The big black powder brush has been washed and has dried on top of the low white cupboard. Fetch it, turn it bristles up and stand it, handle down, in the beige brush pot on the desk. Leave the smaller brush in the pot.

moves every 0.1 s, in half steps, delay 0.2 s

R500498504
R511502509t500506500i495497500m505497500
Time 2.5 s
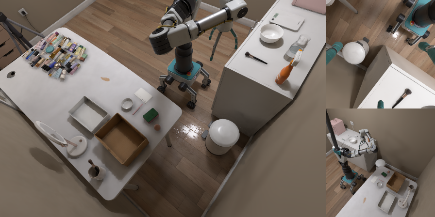C563 R560704447500600500556500583175t500404700i583548700m417548700e482646409

R528510517t500512500i490494500m510494500
R554520530498500498500t500512500i490494500m510494500
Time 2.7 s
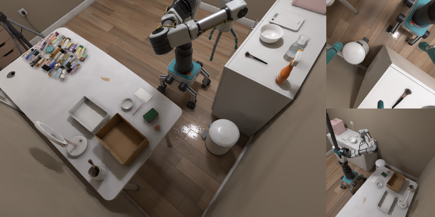C563 R561705447500600500556500583175t500406700i582547700m418547700e482646409

R580530541496502497500t500511500i491495500m509495500
R599536550495504493500t500511500i490495500m510495500
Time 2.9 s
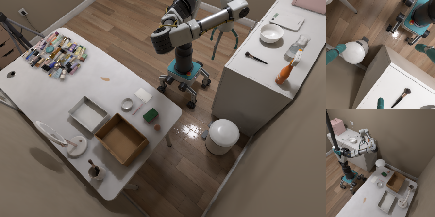C563 R564706449500600500557500583156t500416700i573542700m427542700e486644409

R610542557493504489500t500511500i491495500m509495500e607468515
R614544559492504487500t500511500i491495500m509495500e612466525
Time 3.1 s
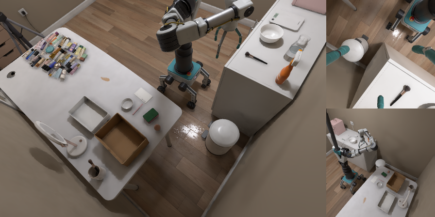C563 R572709453501600498557500582142t500423700i567539700m433539700e495641410

R614546559490504487500t500511500i491494500m509494500e614472528
R614548557490506485500t500511500i491494500m509494500e615480532
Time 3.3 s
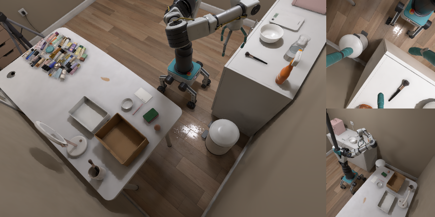C563 R583713457505600496558501581128t500431700i561536700m439536700e506637412

R616552556490506485500t500511500i490494500m510494500
R615552554492506485500t500511500i490495500m510495500
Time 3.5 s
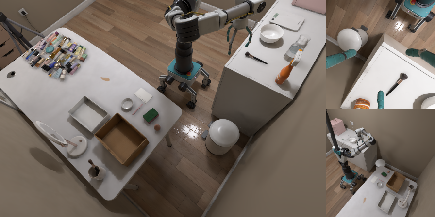C563 R590716461507600494559501581117t500436700i557532700m443532700e511636413

R613554553492506487500t500511500i490495500m510495500
R610556547492504487500t500512500i490494500m510494500
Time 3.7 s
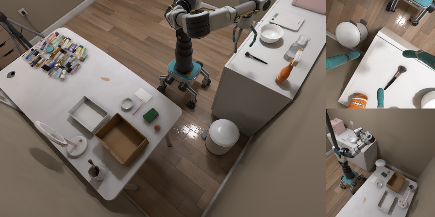C563 R603722466511599490561501579098t500446700i549528700m451528700e527634419

R608558543t500512500i490494500m510494500
R597554537497502492500t500512500i490494500m510494500
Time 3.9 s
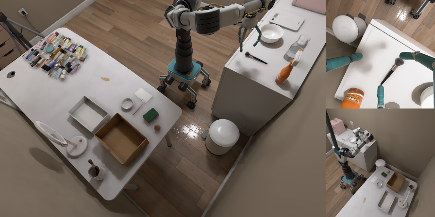C563 R613727470514598487563501578083t500454700i542525700m458525700e538635423

R580546529t500512500i489494500m511494500
R553530518t500512500i489494500m511494500
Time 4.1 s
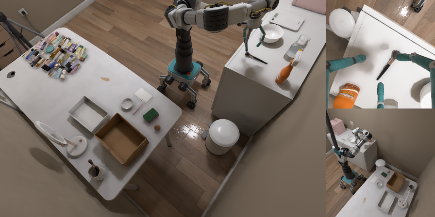C563 R622732473516598486563501578067t500462700i536521700m464521700e546637427

R526514511t500506500i491494500m510494500
Rt500504500i495497500m505497500
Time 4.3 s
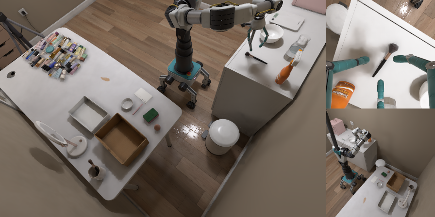C563 R628735474516598486563501577051t500470700i528517700m472517700e551639429

Rt500505499i496497499m504497499
Rt500501500i499500500m501500500
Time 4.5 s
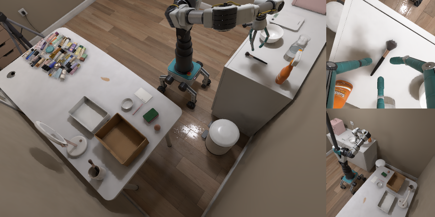C563 R629736475517598486563500577042t500473700i524514700m477514700e552639430

Rt500499500
hold
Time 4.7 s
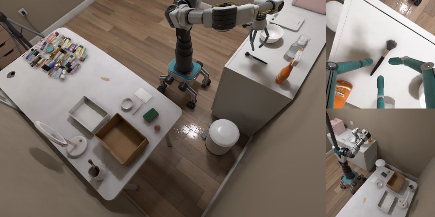C563 R629736475517598486563500577038t500476699i523513699m478513699e552639430

hold
R498496504
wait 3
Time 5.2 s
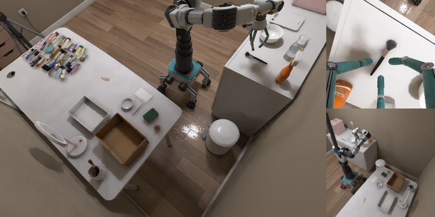C563 R629736475517598486563500577040t500474700i523513700m478514700e552639430

R503514508
R505534511e519512510
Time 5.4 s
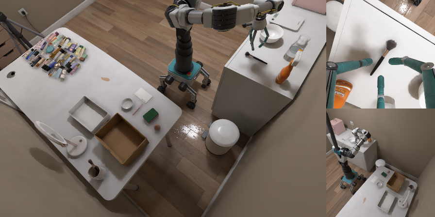C563 R629736475517598486563500577040t500474700i523513700m478514700e552639430

R508560517498500500500
R510574517
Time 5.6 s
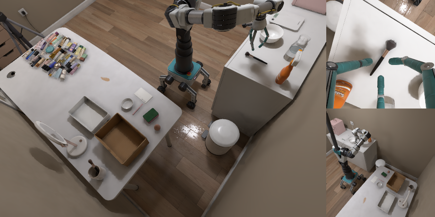C563 R629738476517598486563500577040t500474700i523513700m478514700e553640430

R508574515
R507566509500498498500
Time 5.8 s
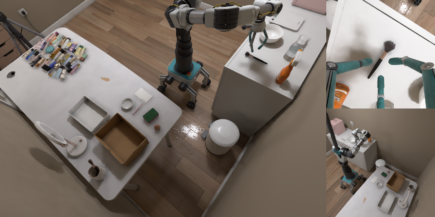C563 R630744477517597485563500577040t500474700i523513700m478514700e556642432

R504552503e517516508
R502542502e514502512
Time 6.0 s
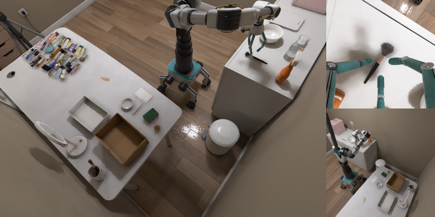C563 R631750478517597485563500578040t500474700i523513700m478514700e559645432

R502530500e512490519
R502522500500500500500e510492515
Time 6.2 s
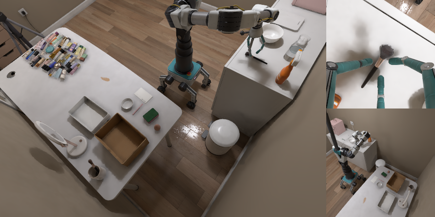C563 R631755478518597486563500578040t500474700i523513700m478514700e560645434

hold
R500504502
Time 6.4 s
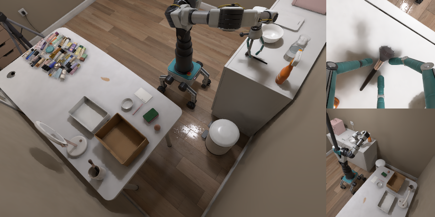C563 R632757477518597485563500578040t500474700i523513700m478514700e561644435

hold
Rt500503500i497498500m503498500
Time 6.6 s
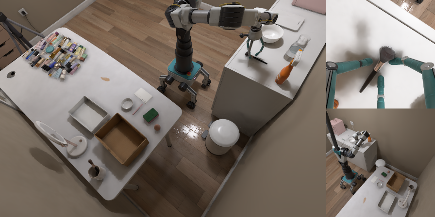C563 R632758477518597486563500578040t500474700i523513700m478514700e561644436

R498498502t500505500i495497500m505497500
Rt500505500i495497500m505497500
Rt500505500i495497500m505497500
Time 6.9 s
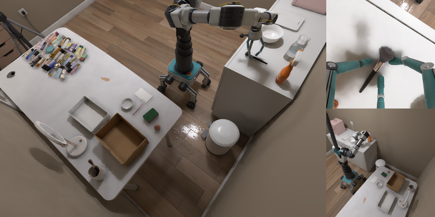C563 R632758477518597486563500578036t500476700i521512700m479512700e562644436

Rt500505500i495497500m505497500
Rt500505500i495497500m505497500
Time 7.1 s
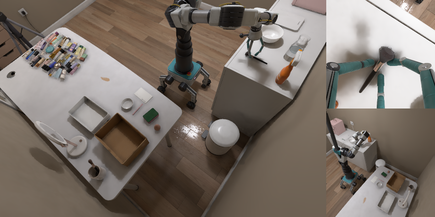C563 R632758477518597486563500578030t500479700i518511700m482511700e562644436

Rt500505500i495497500m505497500
Rt500505500i495497500m505497500
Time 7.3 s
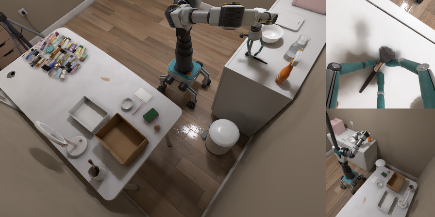C563 R632758477518597486563500578023t500482700i515509700m485509700e561644436

Rt500500499i500499500m505497500
Rt500503499i497497499m502498499
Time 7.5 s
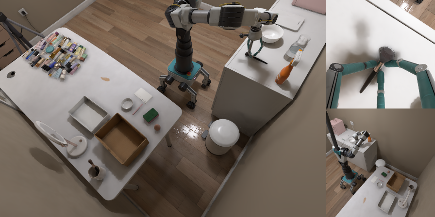C563 R632758477518597486563500578017t500485700i513508700m488507700e561644436

Rt500508497i491494496m506495496
Rt500513496i485491494m510493495
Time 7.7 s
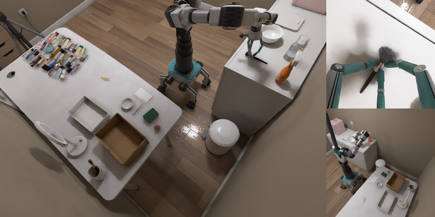C563 R632758477518597486563500578014t500484700i512508700m491506700e561644436

R500496502t500515495i486490493m513491494
R500484504i494491496m510490495
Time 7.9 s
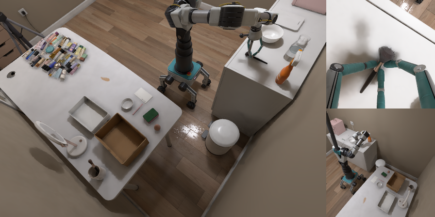C563 R632758477518597486563500578009t500486699i507507699m493506698e561644436

R500468504t500514495i495491497m509489495
R498444504
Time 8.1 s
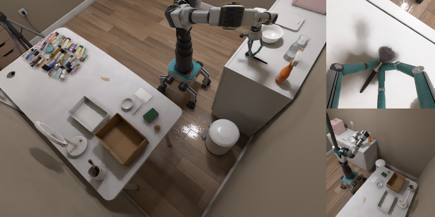C563 R632758477518597486563500578006t500487699i504506697m495506698e561643436

R498426502t500513496i496490497m508489496
R498412502
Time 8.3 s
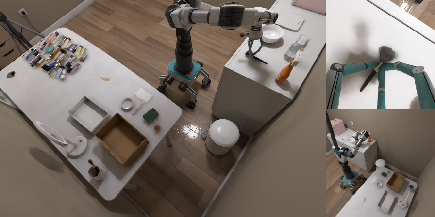C563 R632756477518597486563500578006t500487699i504506698m495505698e561643436

R500404502m507488496
R500412504
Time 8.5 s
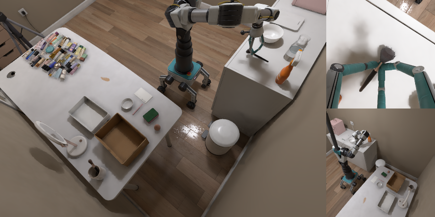C563 R632748477518597486563500578006t500487699i505505698m495505698e558638435

R500428502
R498454502i496490497m506488495
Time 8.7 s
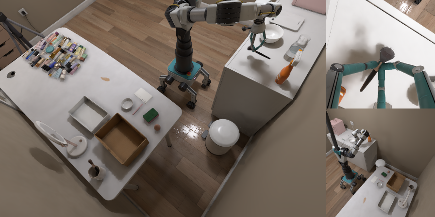C563 R632742477518597486563500578006t500486699i505505698m495505698e556637435

hold
Rt500514495i497490497m505487495
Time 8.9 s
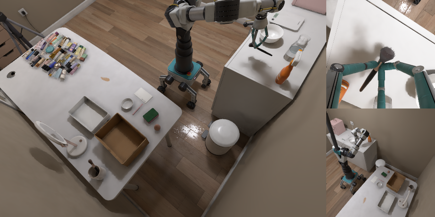C563 R632734477518597486563500578006t500486699i505505698m495505698e554633435

hold
R500498504i498490498m505487496
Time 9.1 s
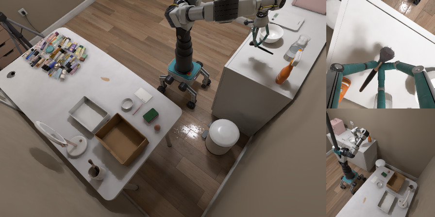C563 R632733477518597486563500578006t500486699i505505698m495505698e553633435

hold
hold
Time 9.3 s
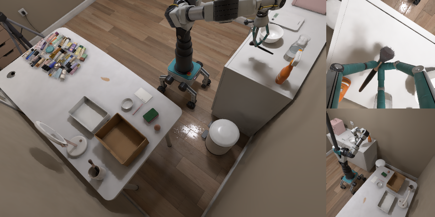C563 R632733477518597486563500578005t500486699i505505698m495504698e553633435

B498497500
B492487500
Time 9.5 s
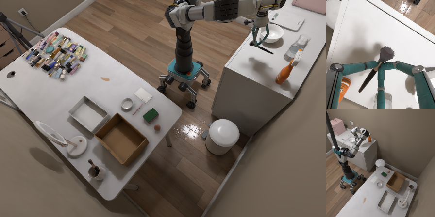C563 R632733477518597486563500578005t500486699i505504698m495504698e554633435

B483474500
B475462500
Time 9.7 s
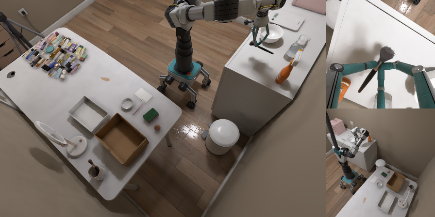C563 R631733477517597486563500578005t500486699i505504698m495504698e551633434

B470455500
Ri499490498m504488496 B468453500
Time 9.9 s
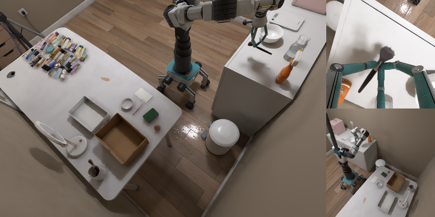C563 R625733476517597485563501578005t500486699i505504698m495504698e543633431

B470457500
B476465500
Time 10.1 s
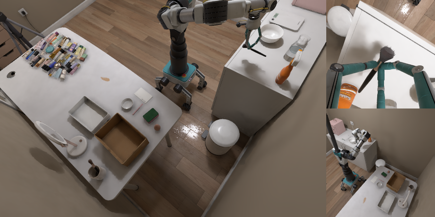C563 R613733470518597485563500578005t500486699i505504698m495504698e531633426

B484477500
B492491500
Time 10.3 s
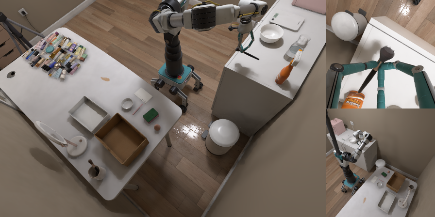C563 R602733465518597486563500578005t500486699i506504698m495504698e523633422

hold
hold
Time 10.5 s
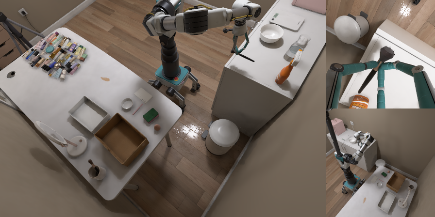C563 R597733463518597486563499578005t500486699i506504698m495504698e520633422

hold
hold
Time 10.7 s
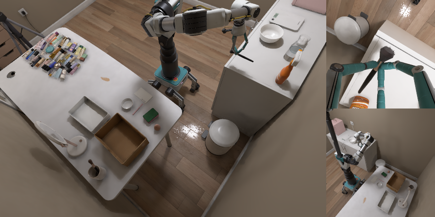C563 R598733465518597486563500578005t500486699i506504698m495504698e522633424

hold
hold
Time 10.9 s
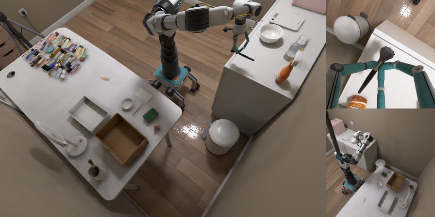C563 R599733466517597485563501578005t500486699i506504698m495504698e521633423

hold
hold
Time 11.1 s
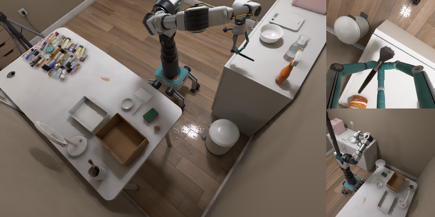C563 R598733465518597486563500578005t500486699i506504698m495504698e520633422

hold
R489498489500496500500
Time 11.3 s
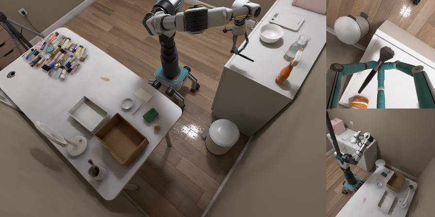C563 R598733464518597486563500578005t500486699i506504698m495504698e520633422

R474498471500492498500
R457498447500486496500
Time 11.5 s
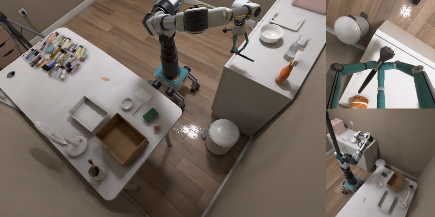C563 R598733464518597486563500578005t500486699i506504698m495504698e520633422

R443498430499482494500t500515495
R429498414499478494500
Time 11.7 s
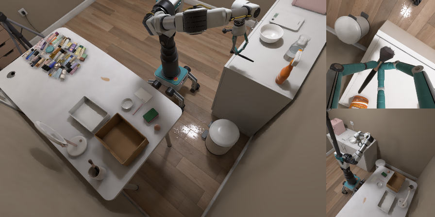C563 R596733461519597486561500580005t500486699i506504698m495504698e515633418

R418498405498476496500
R413496398496474497500e364524426
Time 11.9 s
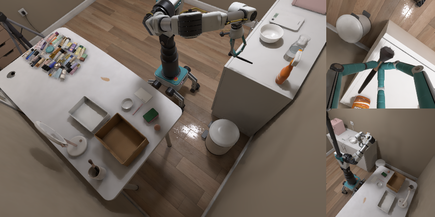C563 R591733455521597487556499583005t500486699i506504698m495504698e506634411

R411494398496472497500e355530433
R411492398494472497500
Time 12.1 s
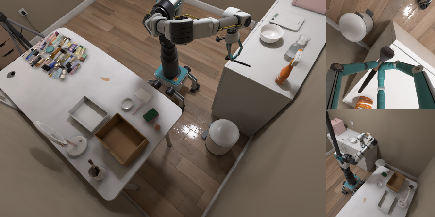C563 R584733446524596488549498587005t500486699i506504698m495504698e495637404

R409494398494472499500
R409492400492474499500
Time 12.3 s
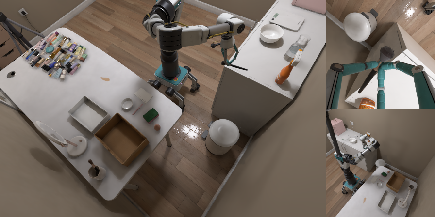C563 R577732437526596489542499591005t500486699i506504698m495504698e482639399

R409492400492474499500
R410490402490474499500
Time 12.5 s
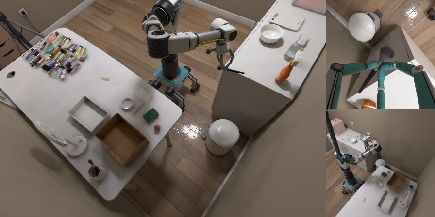C563 R569732428528595490534500594005t500486699i506504698m495504698e469644395

R410488402490476499500
R408486402488476501500
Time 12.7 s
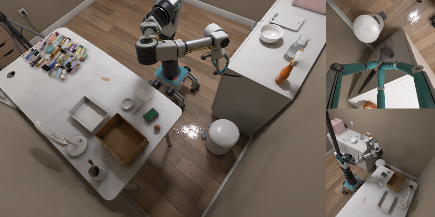C563 R561732420529595490527502596005t500486699i506504698m495504698e456650393

R406484405488476501500
R406482405486476502500
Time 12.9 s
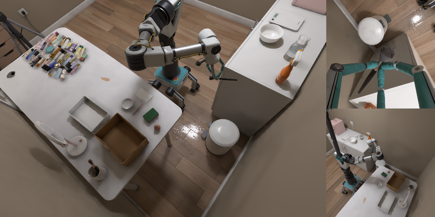C563 R554731411531595490519504598005t500486699i506504698m495504698e444657393

R406484407484476502500
R406484407484476504500
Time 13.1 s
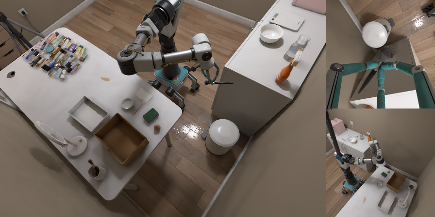C563 R546729402532594489512508599005t500486699i506504698m495504698e433664394

R406482407484478504500
R404480409482478504500
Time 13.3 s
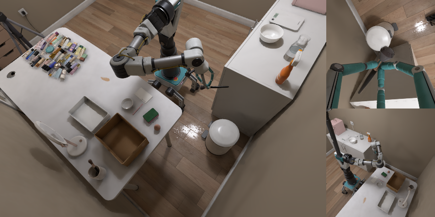C563 R540728396532594488507511599005t500486699i506504698m495504698e428667396

R402478409482478504500
R403478411481478506500
